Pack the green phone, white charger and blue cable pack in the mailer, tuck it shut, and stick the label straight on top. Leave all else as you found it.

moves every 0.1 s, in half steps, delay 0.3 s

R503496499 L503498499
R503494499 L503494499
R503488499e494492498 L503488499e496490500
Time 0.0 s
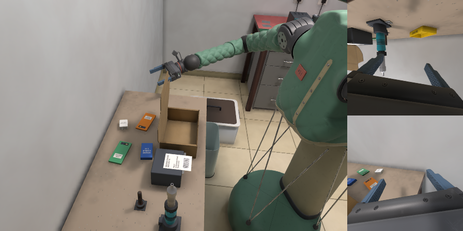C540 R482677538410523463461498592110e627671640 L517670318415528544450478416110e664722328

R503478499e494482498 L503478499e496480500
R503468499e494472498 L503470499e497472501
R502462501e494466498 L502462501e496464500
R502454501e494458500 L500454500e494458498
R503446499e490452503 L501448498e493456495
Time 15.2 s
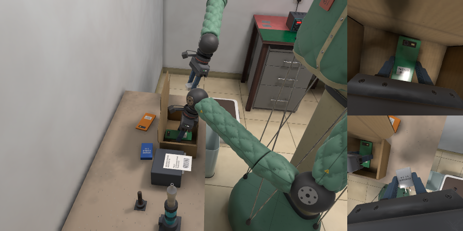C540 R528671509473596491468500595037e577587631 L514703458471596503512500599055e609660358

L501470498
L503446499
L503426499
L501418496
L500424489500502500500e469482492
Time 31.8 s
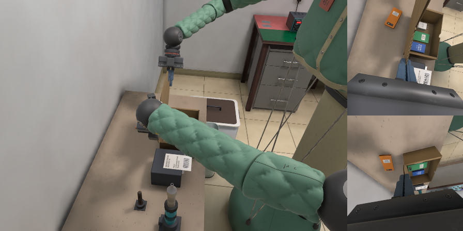C540 R502664499494586449599500488002e582605626 L492664419506585552599500489002e579590305

R505496498500504500500 L503498499500496500500
R508496497500510500500 L505498498500490500500
R512496496500518500500 L511498498499482502500
R515496495500526500500 L516498498499472502500
R520496493500534500500 L522498500500464500500e516498485
R523498491500542500500 L523498500500458500500
R524498488500546500500 L525498503500454500500
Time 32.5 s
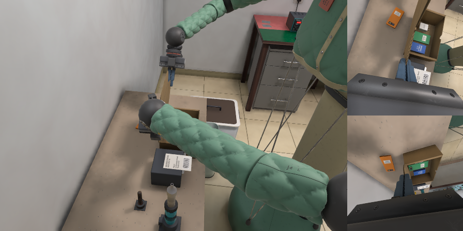C540 R503664499490586450598500481002e584604627 L493664419502586552600500495002e581590303

R522498487498546499500 L524498505498454499500
R521498484499548497500 L523498507499452497500
R519498484501548498500 L522500509501452498500
R518498481500546500500 L521500512500454500500
R518500481500546500500 L521500512500454500500
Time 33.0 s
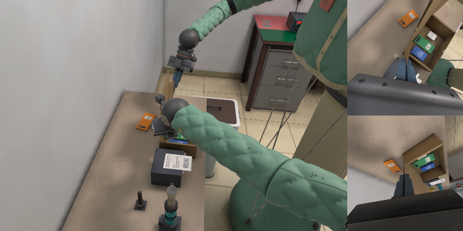C540 R508663497471586457584501446002e590609628 L498663420482585549594501534002e588590297

R517498479500546500500 L520498514500454500500
R515498478500548500500 L520498516501454498500
R511498476500548500500 L517500517501454498500
R509500476500546500500 L514500518501454498500e492544533
R507498475500546500500 L514500520500454500500e488544538
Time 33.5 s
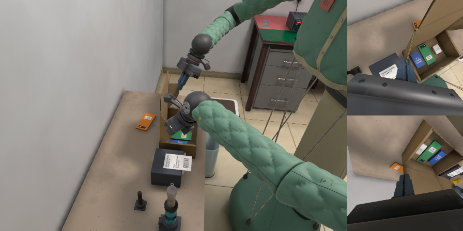C540 R512663492456586473553501415002e594624619 L503663423463585536570501571002e592598298

R507500475499546502500 L513500522500454500500e486548542
R512502475499546508500 L517504522503454508500e498558544
R516508474500544517500 L523508519504456517500e512564541
R523516479499538530500 L528516515506464528500e531566531
R529522481500530539500e540540464 L532524512509472538500e552568522
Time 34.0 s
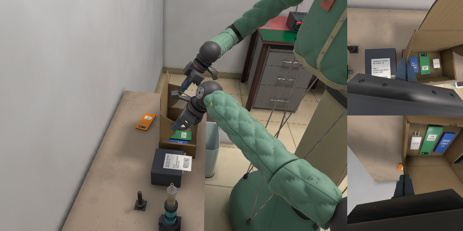C540 R514664486448585494512500401002e595642601 L507664428451585518534500594002e592610306

R530528488503516544500e543522489 L530528505509484544500e565560510
R530530494504506545500e545510504 L530532499506494545500e570550501
R528534500507496543500e540500518 L528536494503502544500e569538494
R523536502509492544500e532494523 L523538491500508545500e565530493
R518534503511492538500 L518536492498508540500e553524495
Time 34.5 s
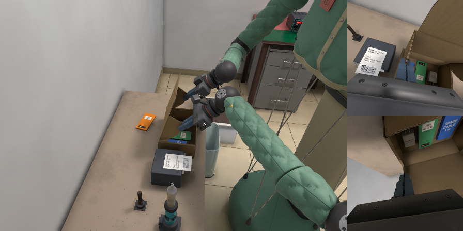C540 R519668481426566513481498402002e605654590 L513668431425566505504497600002e602627313

R516526504508494529500 L513528494497506531500
R509518504507494522500 L508520495497504520500
R507510503504496512500 L508512497496502511500
R506504500 L504506500498500506500
hold
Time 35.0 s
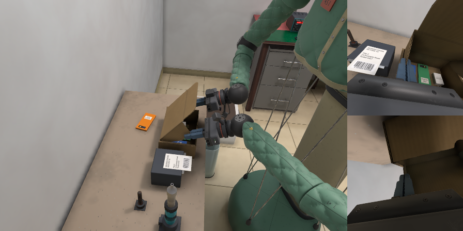C540 R524677482407535512487500401002e614653595 L518677430407534511511498599002e619635311

hold
hold
R502498501500500500500
hold
L503498499498500499500
hold
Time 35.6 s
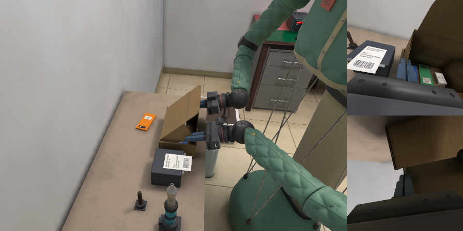C540 R525679482405529511489501401002e615653595 L519679430405528512512500599002e621636311

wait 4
R502498501500500500511
hold
hold
hold
R506496500
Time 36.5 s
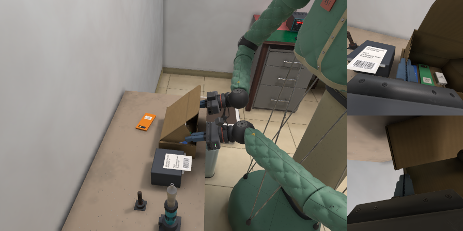C540 R525679482405529511489501401002e615653596 L519679430405529512513500599002e621636311

R522490498
R538484495
R540482496501500498500
R533476498504498495540
R513458501512494485540e478490507
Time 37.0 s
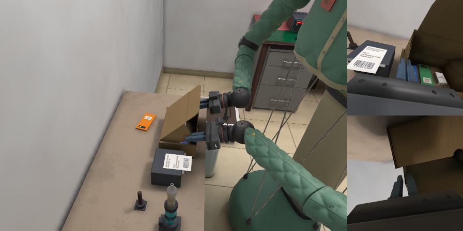C540 R528678481405529511489501401013e616653596 L519679430405529512513500599002e621636311

R497442501519492473540e453486506 L502498501
R493430497523488462540e438486495
R497424490526482454540e429490484
R502424484529478451523e418492473
R504430478528474449500e409496459
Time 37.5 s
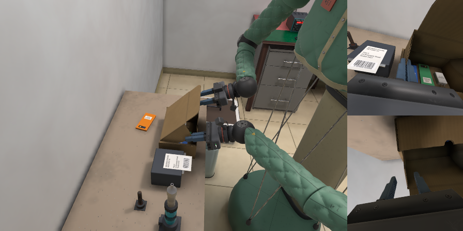C540 R532668481410542510495513401058e614652597 L519679430405529512512500599002e621636311

R503436471528468449500e402496448
R498444465528462449500e399494440
R491452462526458448500e400488436
R483460459524452447500e400480436
R475470458521448450500e395462449
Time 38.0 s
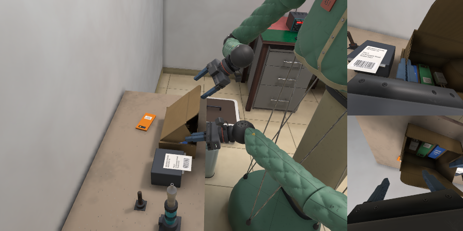C540 R532650475435576506530533410089e593649590 L519679430405529512512500599002e621636311

R466476459517444455500e386440467
R457484462514440458500e399440472
R448492461511438459500e415446470
R445508464505438464500e418428486
R448522469501444468500e416408507
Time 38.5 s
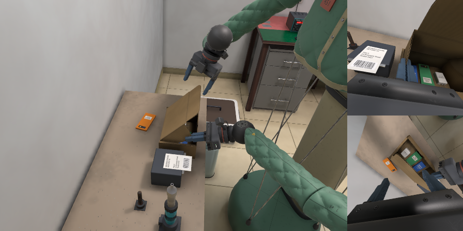C540 R527642466469595503575526439089e565641577 L519679430405529512513500599002e621636311

R463532484499464480500e439422515
R483536494499482491500e464448516
R504528500e484472513
R515516501498500499500e490478509
R522516498499500497500e493482508
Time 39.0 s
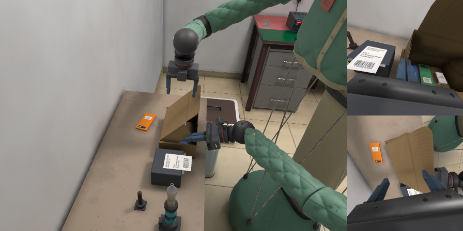C540 R513647457499600501599501487089e544622575 L519679430405529512513500599002e621636311

R527524497498500493500e499494504
R527536497497500486500
R524548499497500480500
R515554499497500475500
R506554500497500475500
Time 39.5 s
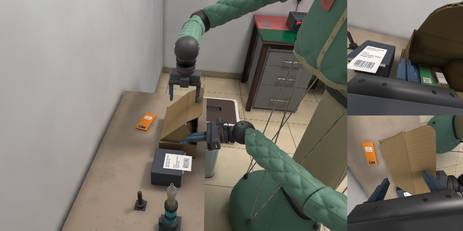C540 R516652456501600500599499488088e542616578 L519679430405528512512500599002e621636311

R497548501498502478500
R491544501499502480500
R489536502499500485500
R486528503498500489500 L500496500499500497511
R485522505497500490500
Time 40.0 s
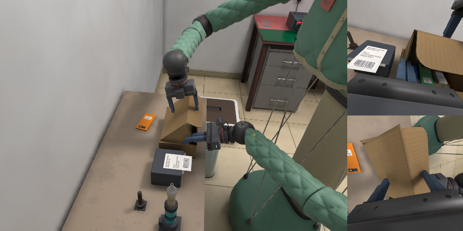C540 R518666456525597497596475488089e546622577 L519679429405528512512500599002e621636311

R488516504499500491500 L504498501
R492510503 L522498500500498500500
L538496495500500500500
L536496484496510494500
L521498474490520488500e492444448
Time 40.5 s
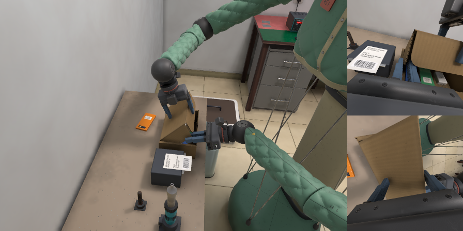C540 R515671456537593496592463489089e546624574 L519679429405529512512501599013e621636311

L494502470486528482500
L471504476485532477500
L443506491486530480500
L431508508489526483500e415442498
L441508514492518486500
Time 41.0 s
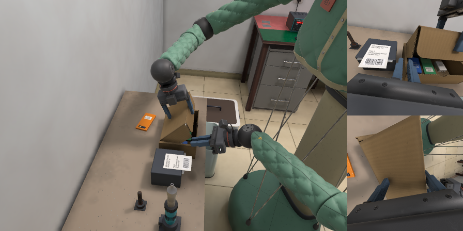C540 R515672456537593496592463489089e546624574 L523679424411540523528506596013e622627302

L466510511495510492500
L489516506
L500518504
L503514503
hold
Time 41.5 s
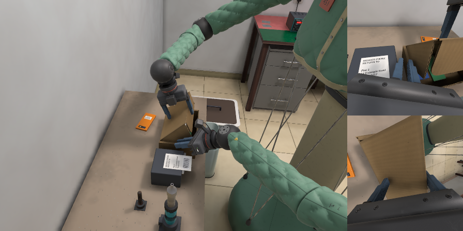C540 R515672456537593496592463489089e546624574 L510683425422552534545509589013e607614299

hold
hold
R504508501499500502500 L501514503
R509516499499500508500 L501516503
R513522499502500516500
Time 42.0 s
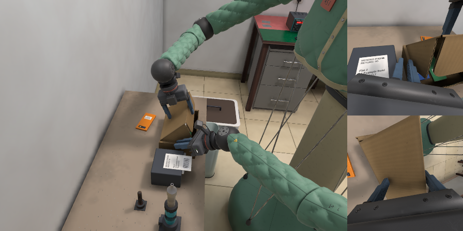C540 R515672456536593496592464489089e546624574 L510683425421551535545508589012e607615300

R515526499504500523500
R515528499503500525500
R513526501502500524500
R511526500502500522500
R511524500503498520500
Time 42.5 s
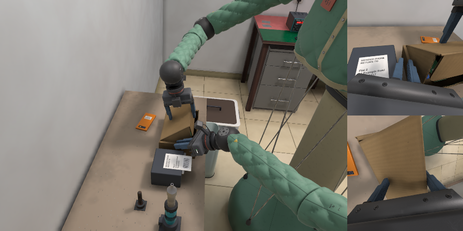C540 R517675456522598497597478488089e547624576 L510683425421551535545508589012e607615300

R508522501502498518500
R508522501502500518500
R508520501501500515500
R508518501501500509507
R513514501501500498500
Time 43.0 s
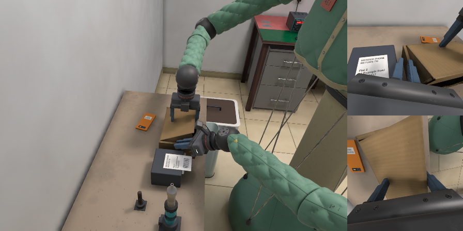C540 R518680456499600500599501488089e550626578 L510683425421551535545508589012e607616300

R517510500498500489515
R515510499498498484500
R515510501498498482504 L503512503
R515508499498500482500 L509500499
R513508501498500484500 L515484495494502498500
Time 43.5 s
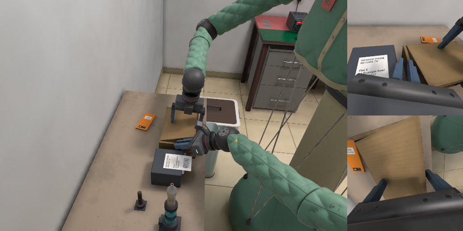C540 R520683455494600500599506488105e551627578 L510683425421551535545508589012e607615300

R511508500499500487500 L521476489489506500500e491470484
R510506502498500489500 L525472486483510506525e489464483
R510506502498500489500 L529478479466518515500e490460481
R510510502500500489500 L535486470451526522500e489454479
R511512500500502489500 L541490460439532526500e492450476
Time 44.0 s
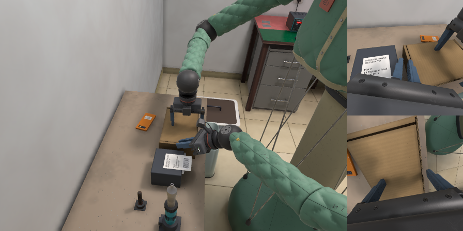C540 R521685455505600499599495489109e551628578 L512681423422553534547513587013e608612298

R511512500 L540496457434532526500e494454476
L539504455430528527500e492460482
R510512502 L534512455430524527500e488472491
L525516458429520524500e482484502
L514518463429514522500e472494511
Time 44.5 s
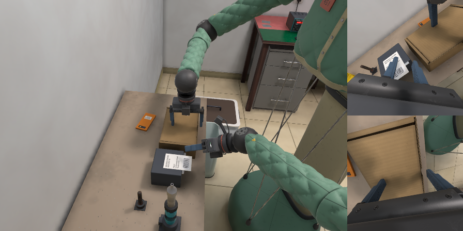C540 R521684455508600499599492488109e551628577 L522678414419551528558561555038e607600291

L508514473442510517500e471498515
L505510482460508510500e477496510
L504506491479504505500
hold
hold
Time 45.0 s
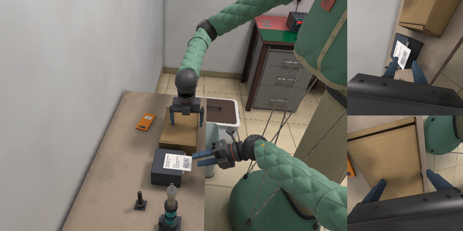C540 R521684455508600499599492488109e551628577 L527682404412547512547588500038e603596291

L501496503
hold
hold
L500498504
L500498506
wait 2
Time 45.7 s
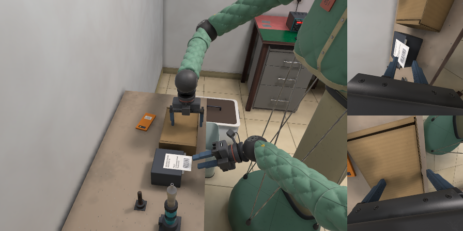C540 R521684455508600499599492488109e551628577 L527683403412546510546589495038e602596291

hold
R510492502 L489498502
R507472503501494492460 L473498503
R494458504503472499460 L466498504
R478450507504448506460 L470496506498500499462
R469460508505430508500 L483496504
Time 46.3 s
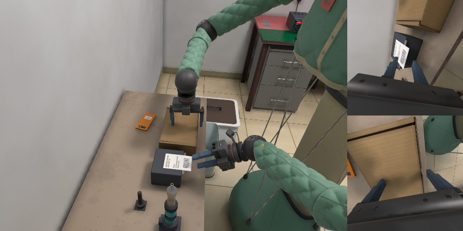C540 R522684455508600499599492488109e551628578 L526683403412546510546589495038e601596292

R465468508506422513460
R463474507507418515460e453442493
R463476507508420514500
R461476507508420514500
R464476505506420513500
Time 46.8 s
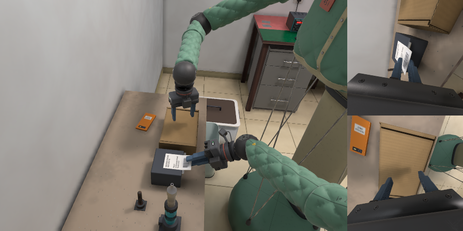C540 R516674456502600506593496536069e542617577 L520683404412547510547588494005e599596293

R464476505506420513500
R466478504506426513500
R475482503504442512500
R483486504503460508500
R492492503503478503500
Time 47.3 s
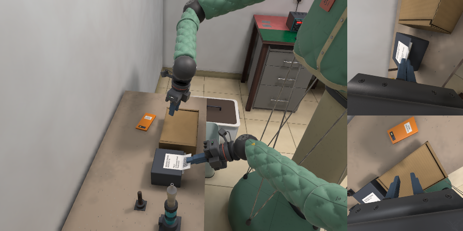C540 R505668458484598507543501590029e533603578 L519683404412547510547588494000e599596293

hold
hold
R502498501497500501500
hold
R501498503500500500500
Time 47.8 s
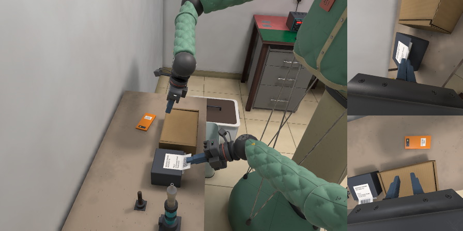C540 R501666458476597503512500599029e531597580 L519683404412547510547588494000e599596293

L501494503
L499482504
L495466502e488480498
L490452503e485470494
L489444506e487472495
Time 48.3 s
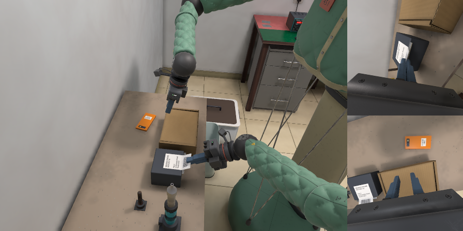C540 R501666458476597503512500599029e531597580 L519683404412547510547588494000e599596293

L490448522e477480504
L493458540
L498478568500502500500
L504492589e440532556
L507500605e432544572
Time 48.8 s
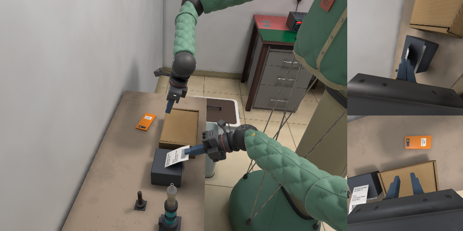C540 R501666458476597503512500599029e532597580 L517673405412547510547588494000e596590292

L506500607e432544577
L507500605e438546579
L508500602e444542579
L508500597e450540580
L507498593e456536577
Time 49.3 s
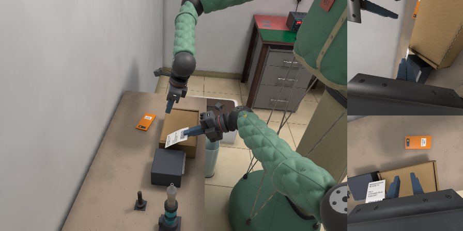C540 R501666458476597503512500599029e531597580 L517669428412547511547588494000e582598307

L506500573e464526561
R503496499 L506500547
L504498523502502501500
hold
hold
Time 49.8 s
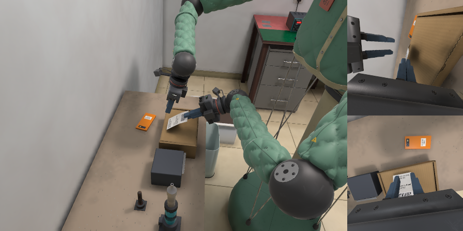C540 R501666458476597503512500599029e531597580 L518670453412547510547588494000e569609327

L503496499500500500500
hold
R504508500 L504506500
R507524498 L510522497
R514544497 L515534495500498500500
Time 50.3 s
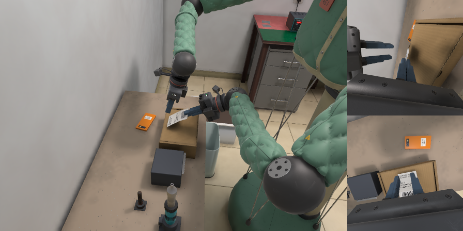C540 R501666458476597503512500599029e531597580 L518670456412547511547588494000e568610329

R517562496 L519540494e509518505
R519568496 L519538494500498500500
R514552497 L514526497
R510536497 L510516497
R505528498
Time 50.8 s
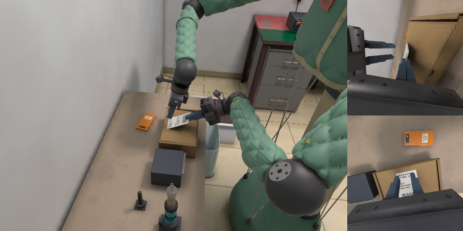C540 R503675458476597503512500599029e533601579 L521677456412547510547588495000e570614330

R503518499
hold
L503498499
hold
R503508499
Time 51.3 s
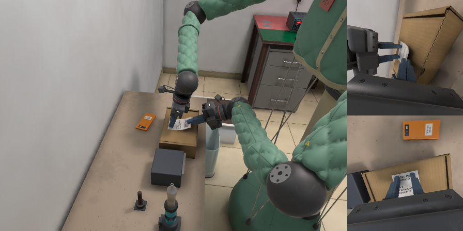C540 R505684457476597503512500599029e535606578 L523681455412547510547588495000e572616331

L503496499500500500512
hold
hold
L503498499
L510496497
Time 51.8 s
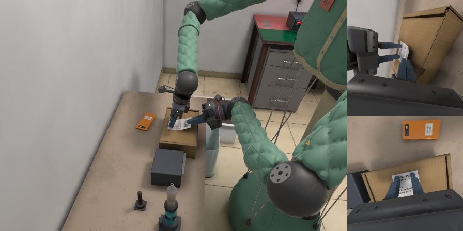C540 R505685457476597503512500599029e535606578 L522681455412547510547588494008e572616331

L524492494
L533482481
L533470459e516476459
R507502498 L523460434500500496540e520454437
R511490498 L513458415498500489540e527438418
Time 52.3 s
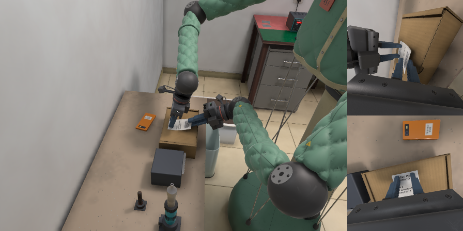C540 R505685457476597503512500599029e535606578 L525681455412547510547588495012e573616330

R527484497 L507460404497500480540e531422409
R545488494 L500464404498500471540e528410414
R545502494 L496468404496500466520e529402419
R527516497 L496472411496500466500e527404429
R510518502 L494474421496500471500e525412441
